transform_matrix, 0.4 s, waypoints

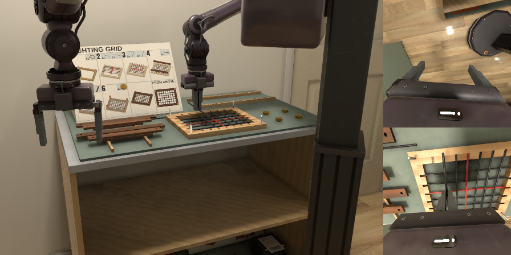R 376 -287 78, 0 0 -100, -73 -68 0, 4. L 450 329 161, 0 0 -100, -88 -47 0, 110. Base. Camera -87 990 463, 34 -88 -32, -94 -35 0
right matrix: 0.679 -0.734 -0.002 0.376 -0.734 -0.679 0.000 -0.287 -0.001 0.002 -1.000 0.078; gripper: 0.004
left matrix: 0.466 -0.885 -0.003 0.450 -0.885 -0.466 0.000 0.329 -0.001 0.002 -1.000 0.161; gripper: 0.110
base: 0.000 0.000 0.000

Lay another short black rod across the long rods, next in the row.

right matrix: 0.680 -0.734 -0.001 0.375 -0.734 -0.680 0.002 -0.287 -0.002 -0.001 -1.000 0.074; gripper: 0.000
left matrix: 0.466 -0.885 -0.002 0.450 -0.885 -0.466 0.001 0.329 -0.001 0.002 -1.000 0.161
